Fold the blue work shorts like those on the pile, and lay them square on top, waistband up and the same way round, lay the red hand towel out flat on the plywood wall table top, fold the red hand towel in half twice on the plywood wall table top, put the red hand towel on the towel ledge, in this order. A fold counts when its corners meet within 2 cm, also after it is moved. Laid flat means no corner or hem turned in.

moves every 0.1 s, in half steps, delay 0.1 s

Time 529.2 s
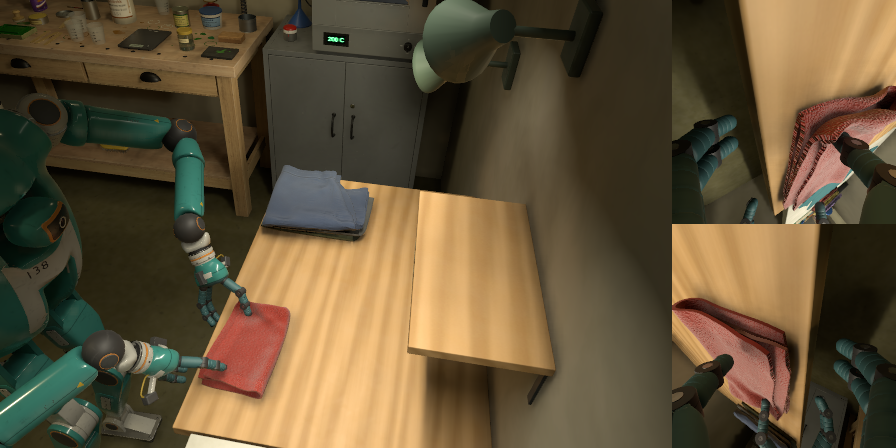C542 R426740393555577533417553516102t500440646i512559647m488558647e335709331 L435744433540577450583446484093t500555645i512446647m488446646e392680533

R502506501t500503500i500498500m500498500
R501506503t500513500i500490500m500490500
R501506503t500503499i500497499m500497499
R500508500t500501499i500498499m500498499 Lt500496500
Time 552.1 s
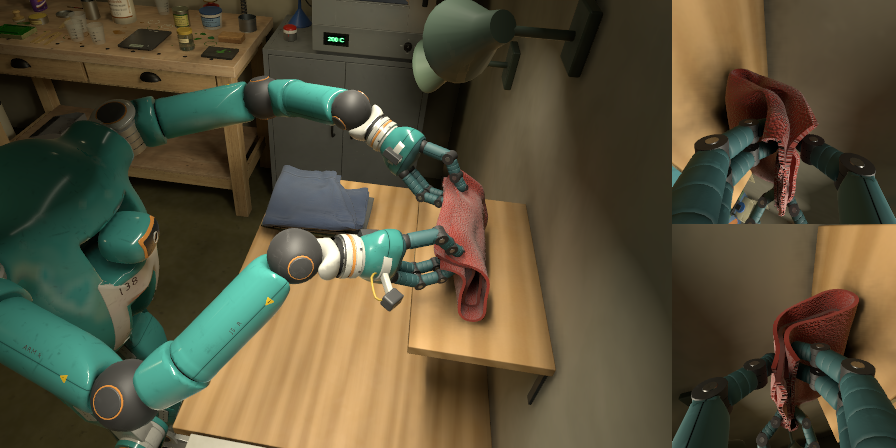C542 R540627373595521525477597504009t500487644i512514646m488514645e429657332 L547626411576530442532406494009t500513645i512487646m488487646e456632500

hold
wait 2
L500500500
hold
R497504501 L497504501
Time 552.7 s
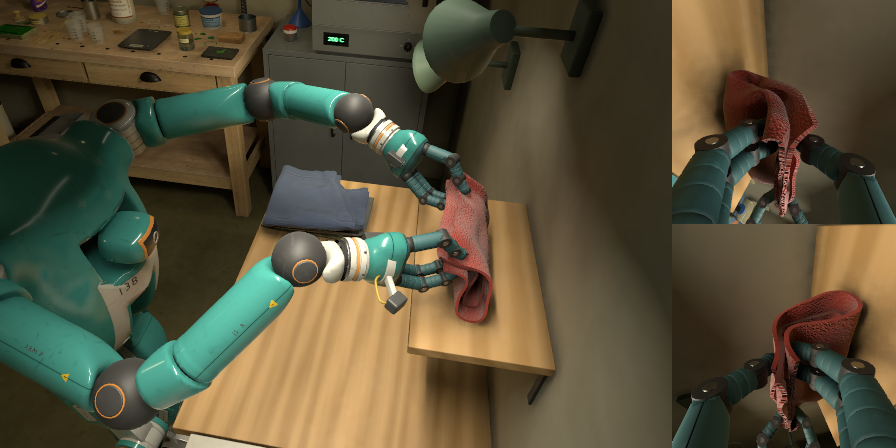C542 R541628373595521525477597504009t500487644i512514646m488514645e429657333 L548627411576530443532406494009t500513645i512487646m488487646e456633499

R495510502499500497500 L495510502
R492516503 L493516501499500497500
R488520501 L490520502
R488522501 L488520503
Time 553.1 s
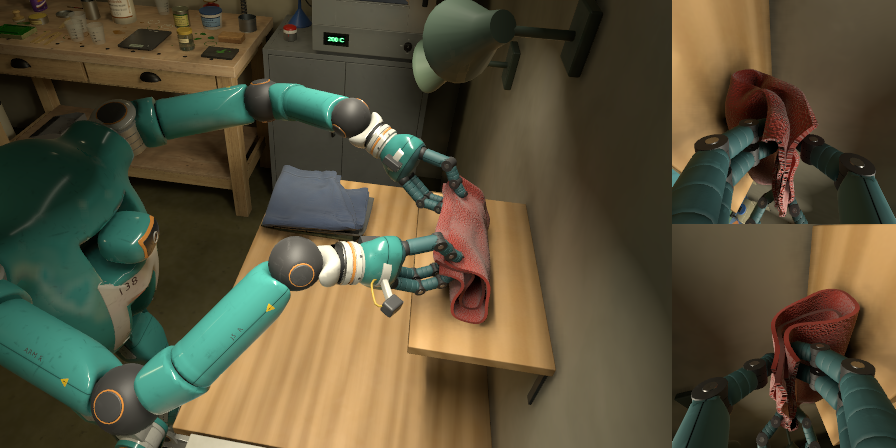C542 R540631373595520525478598504009t500487644i512514646m488513645e428659332 L547630411576529442531405494009t500513645i512487646m488487646e456634500

R486520502499500497500e491528496 L485520504501500498500
R485520504 L485522504
R485520504 L485520504
R485520504 L485520504
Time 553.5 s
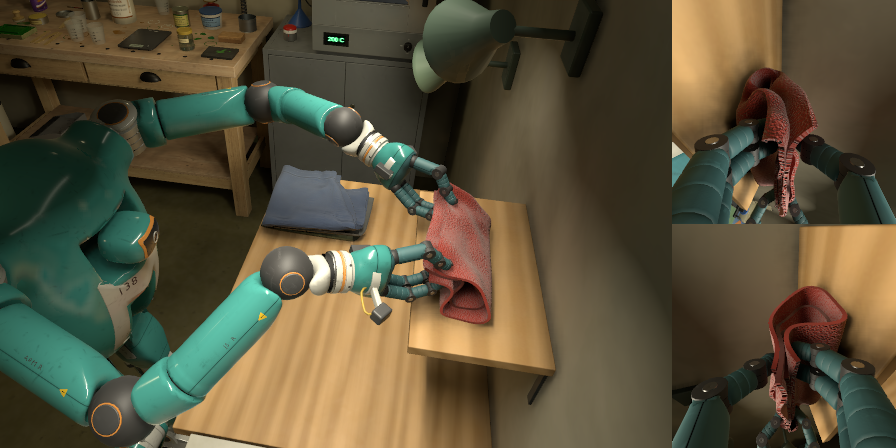C542 R537635374595519525479598504009t500487644i512514646m488513645e426664330 L544634412577528442531405494009t500513645i512487646m488487646e456637504

R483522503 L483520503
R483520503 L481518502
R481518502 L481516502498500499500
R480516504 L482516505
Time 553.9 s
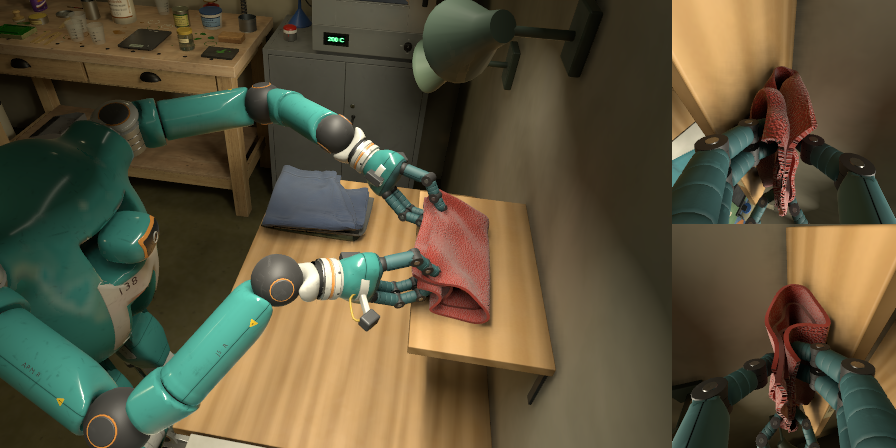C542 R533640375595519525479598504009t500487644i512514646m488513645e424669328 L540638412577528442531405494009t500513645i512487646m488487646e455640507

R480516504 L482516505
R480514504 L480514504
R481512502 L480512504
R486508502 L483512503
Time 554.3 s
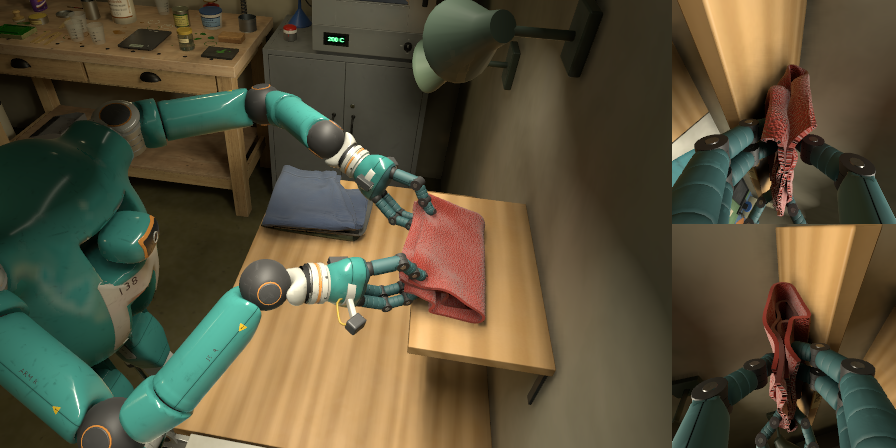C542 R528643375595519525479598504009t500487644i512514646m488513645e421673326 L536642413577528442531405495009t500513645i512487646m488487646e454642511

R490506502 L488506501
R495504502
R497502501 L500502500
L500502500
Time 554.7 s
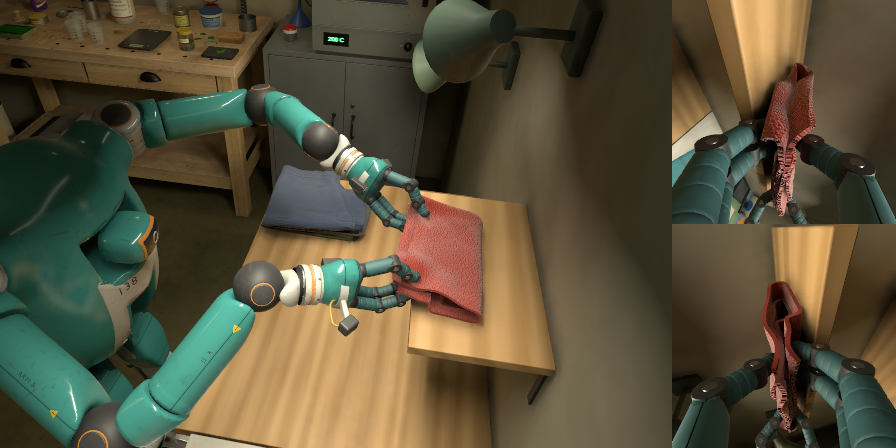C542 R526644376595519525479598504009t500487644i512514646m488513645e420674326 L534643414577528442531405495009t500513645i512487646m488487646e453643513

hold
hold
R497500501 L497500501
R495502502 L493500501
R493504501 L490502502
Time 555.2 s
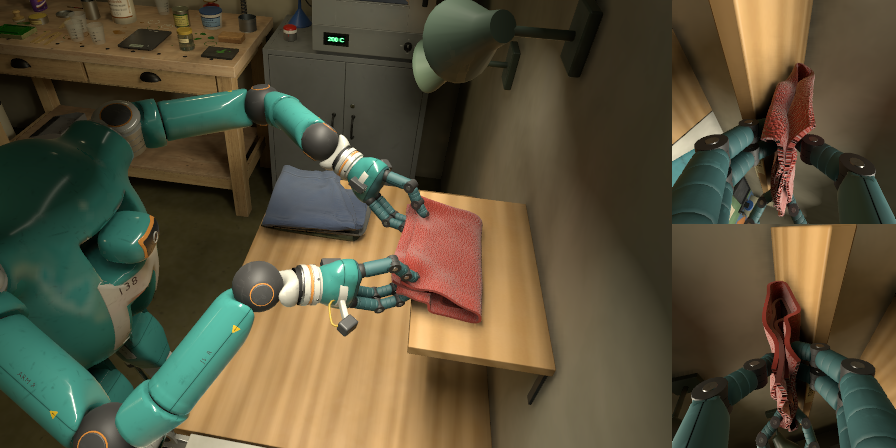C542 R526645376595519525479598504009t500487644i512514646m488513645e420674325 L533643414577528442531405495009t500513645i512487646m488487646e453644513

R491504500 L490502502
R493506501 L490502502
R493506501 L490504502
R495508502 L490506502
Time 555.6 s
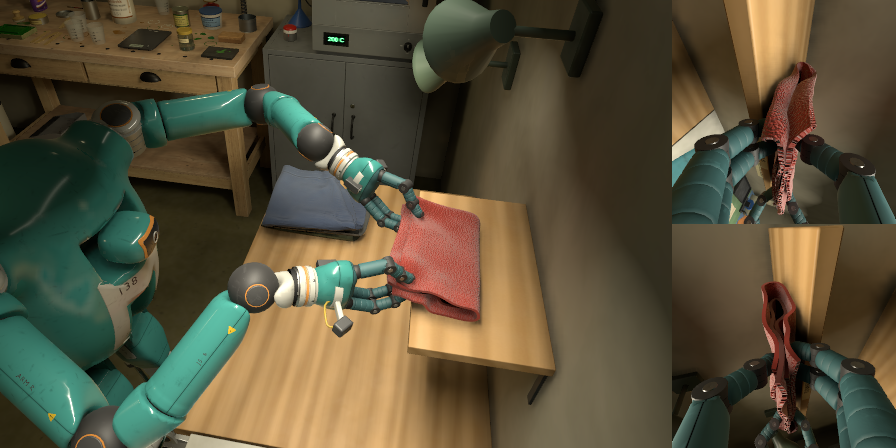C542 R524646376595519525479598504009t500487644i512514646m488513645e419676325 L531644414577528442531405495009t500513645i512487646m488487646e453644514

R495508502e496514503 L493506501
R495510502 L495508502
R497512501 L495512502
R498508499 L495508502
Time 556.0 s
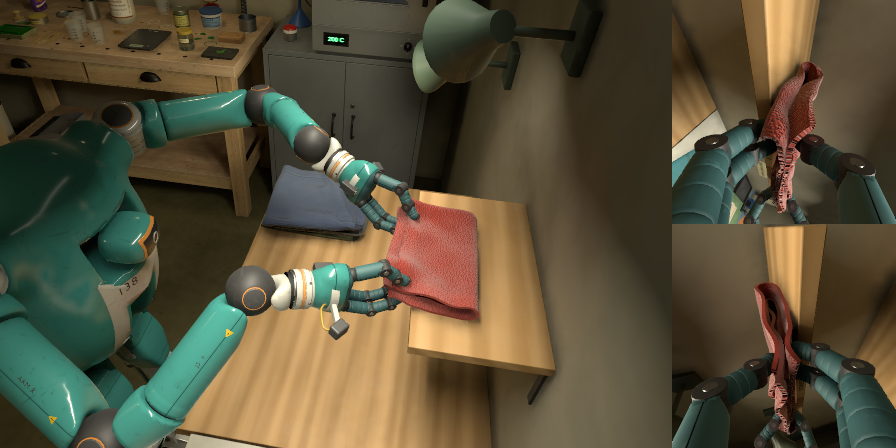C542 R523648376595519525479598504009t500487644i512514646m488513645e418678325 L529646414577528442531405495009t500513645i512487646m488487646e452645515

R498508499 L497508501
R500504500
hold
hold
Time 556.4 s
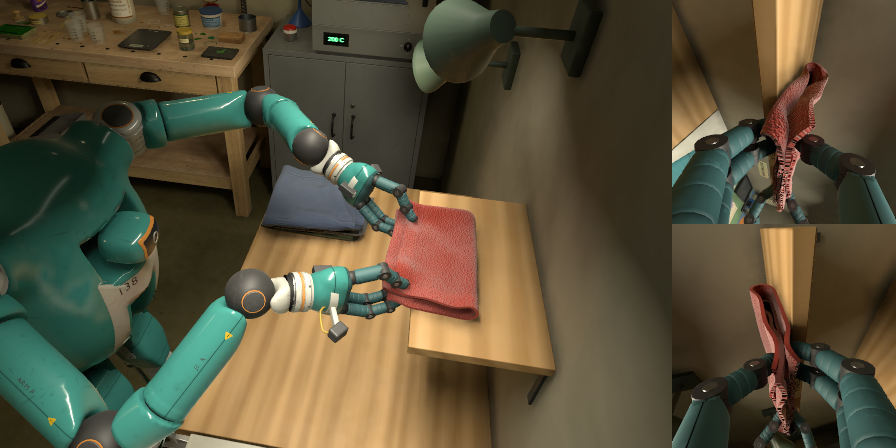C542 R523649376595519525479598504009t500487644i512514646m488513645e418679325 L529647415577528442531405495009t500513645i512487646m488487646e452646516

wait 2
R503500499 L501502498
R504502500 L503502499
R504502500 L504504500
R505502498 L504502500
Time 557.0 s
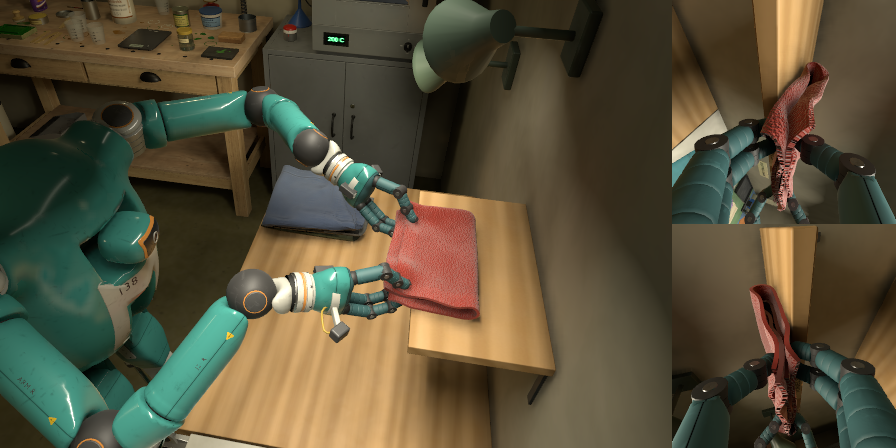C542 R523649376595519525479598504009t500487644i512514646m488513645e418679325 L529647414577528442531405495009t500513645i512487646m488487646e452646515

hold
hold
hold
R500504500t500509497i500493498m500494498 L502502501t500489495i500508497m500508497
R500506500t500502499i500498500m500499500 Lt500496498i500503499m500503499
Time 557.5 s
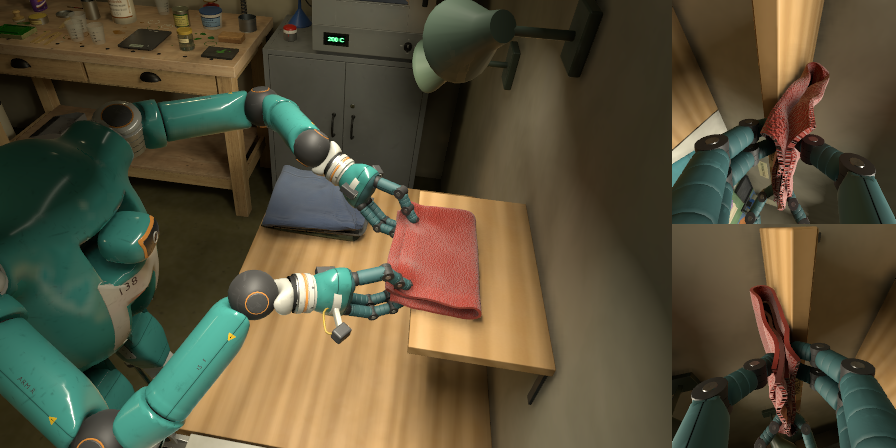C542 R524649376595519525479598504009t500487644i512514646m488513645e418679325 L530647414577528442531405495009t500513645i512487646m488487646e452646515

Rt500494501i500504501m500505501 L500502500t500505500i500496500m500496500
Rt500493501i500505501m500505501 L500500500t500505500i500495500m500496500
R502500501t500489501i500510500m500509500 L502498501t500511500i500490500m500491499
R502498501t500492501i500505500m500505500 L502496501t500507500i500493500m500494499
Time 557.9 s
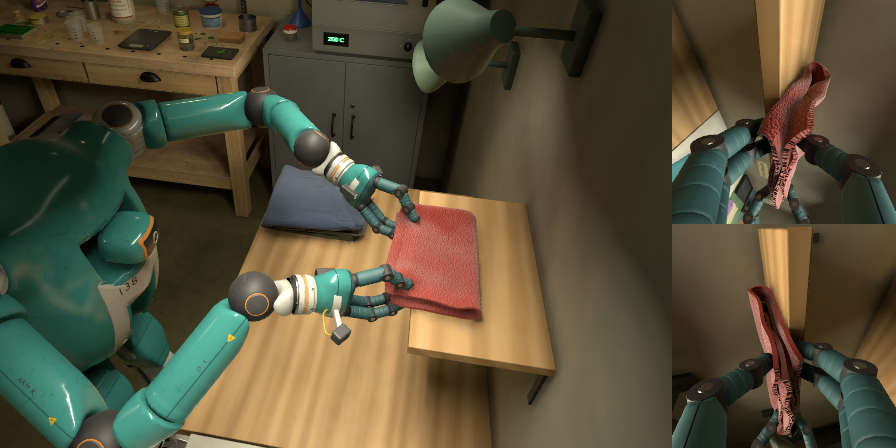C542 R524650376595519525479598504019t500482645i512517647m488518647e418679325 L530648414577528442531405495019t500518645i512483646m488482647e452646515

R502494501501500507500t500489500i500508500m500508500 L503494499503498504500t500513500i500490500m500488499
R500492500505500513500t500496500i500504500m500503500 L501492498503498508500t500505500i500495500m500494500
R501490498504500515500t500493500i500509500m500508500 L501492498501500512500t500508500i500491500m500491500
R503494499503500517500t500498500i500505500m500504500 L504496497501500512500t500504500i500494500m500496501
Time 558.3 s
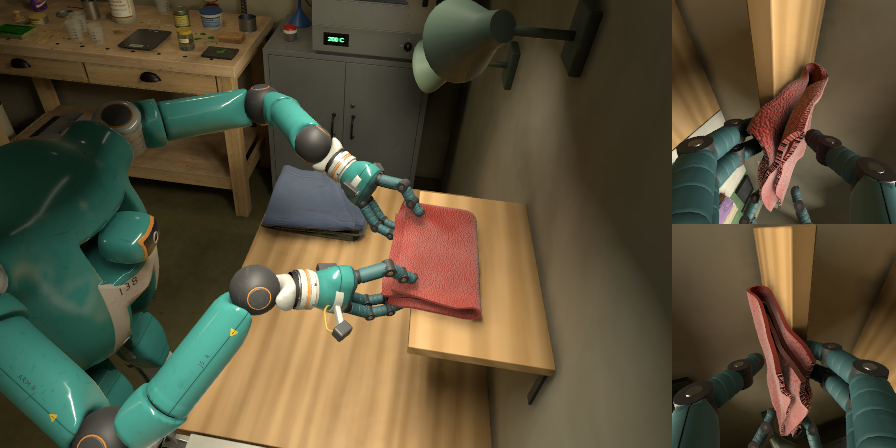C542 R524649376593526525472596506038t500471646i512526647m488526647e420675325 L530646414575533443536407493041t500530645i512473646m488472646e453643514

R504494500503500517500t500493500i500509500m500509500 L505496498502500510500t500507500i500491500m500492500
R504496500503500517500t500497500i500503500m500504500 L504500497502500510500t500504500i500496500m500496500
R502498501503500517500t500492500i500508500m500508500 L501502498503500512500t500507500i500493500m500493500
R500502500503500517500t500497500i500503500m500503500 L499504497502500514500t500504500i500496500m500496500
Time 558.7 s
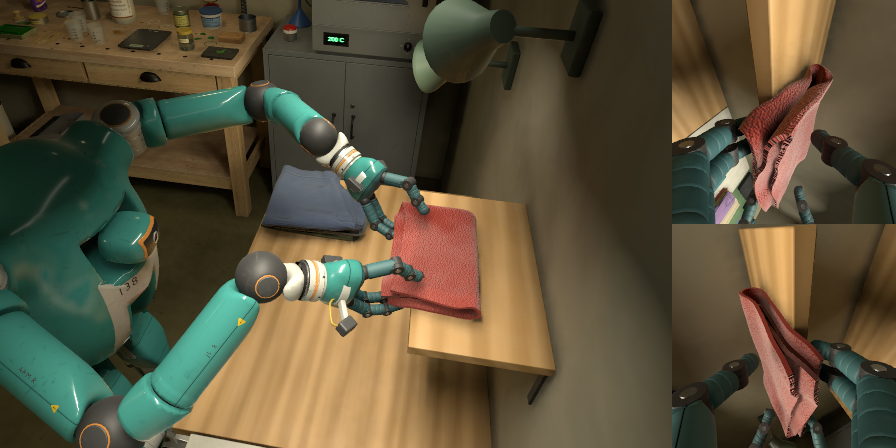C542 R525648376590536526461592507049t500466646i512532647m488533647e422670326 L531646414573539444542410492053t500535645i512466646m488465646e453641512

R502504501503500517500t500493500i500508500m500507500 L501504498502500514500t500506500i500493500m500494500
R502506501503500517500t500497500i500504500m500503500 L500506500503500512500i500496500
R502506501504500515500t500493500i500507500m500507500 L500506500503500512500t500505500i500495500m500495500
R502508501504500515500 L498508499503500512500
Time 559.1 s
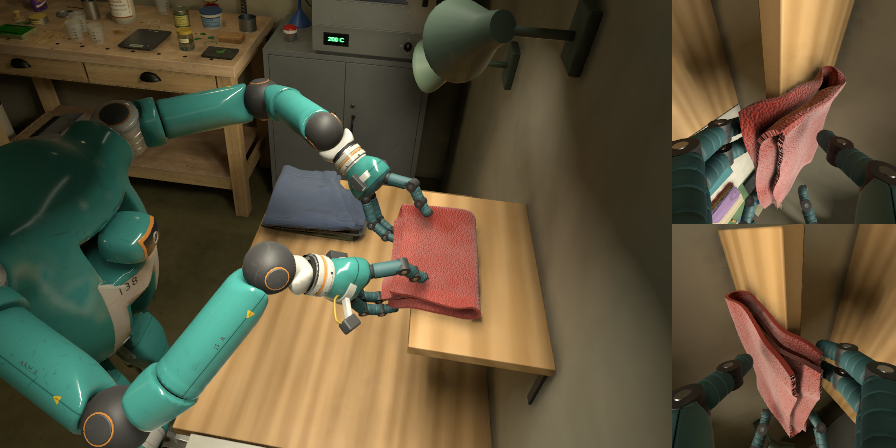C542 R525650376584547527449585510062t500460646i512540647m488539647e425665328 L531648414568548445552415490066t500542645i512459646m488459646e454638510

R500504500502500510500 L498506499501500507500
R500502500
hold
hold
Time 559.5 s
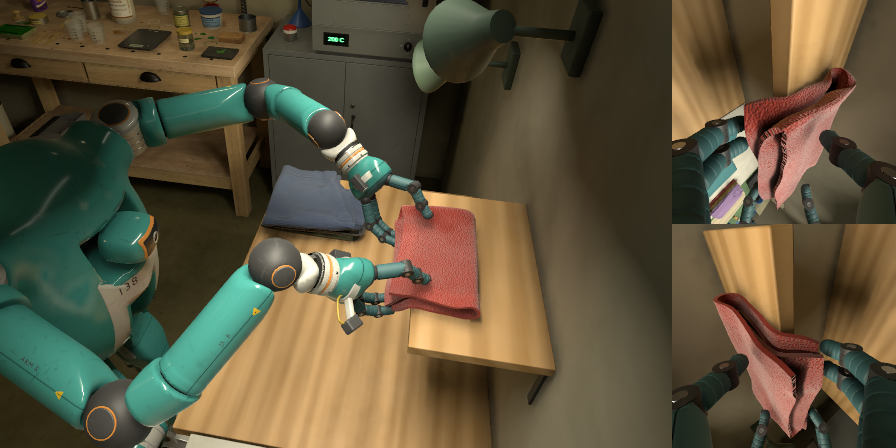C542 R525651376582551527445583510070t500456646i512543647m488543647e426664328 L531648413566551445555417490070t500544645i512457646m488457646e454638509

hold
R500506500 L500506500
R500512500 L500512500
R500514500 L500516500
R500512500 L500514500
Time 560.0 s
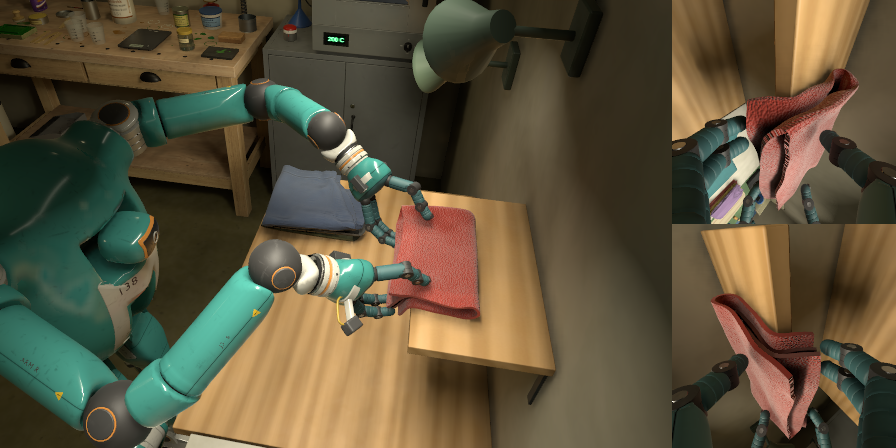C542 R525652376582551527445583510070t500456646i512543647m488543647e425664328 L531650414566550445555417490070t500544645i512457646m488457646e454639509

R500512500 L500512500
R500512500 L500512500
R500508500
L500504500
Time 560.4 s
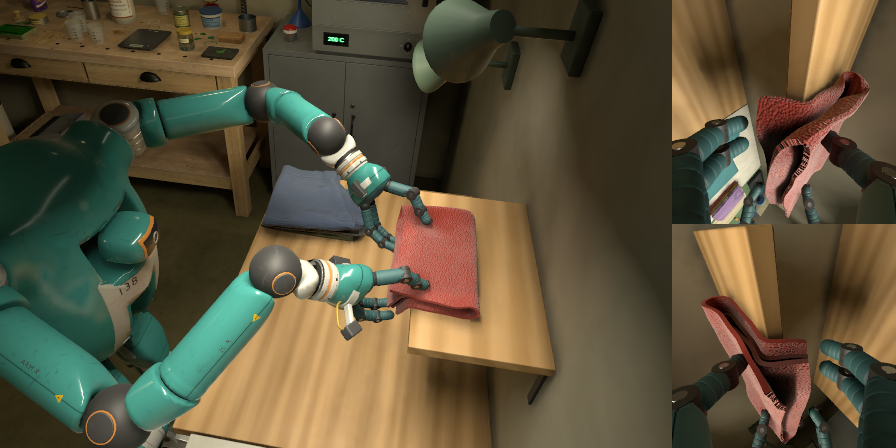C542 R525654377582551527445583511070t500456646i512543647m488543647e425666328 L531652414567550445555417490070t500544645i512457646m488457646e454640510

hold
Rt500501500
Lt500499500
hold
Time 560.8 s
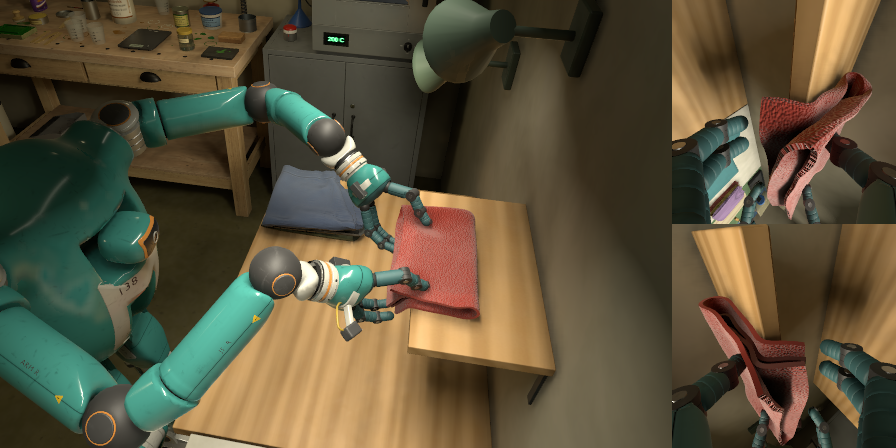C542 R525655377582551527445583510070t500455646i512543647m488543647e425666328 L531653414567550445555417490071t500545645i512457646m488457646e454640510

hold
R500504500 L500504500t500498500
R500506500 L500508500
R501508498 L500510500
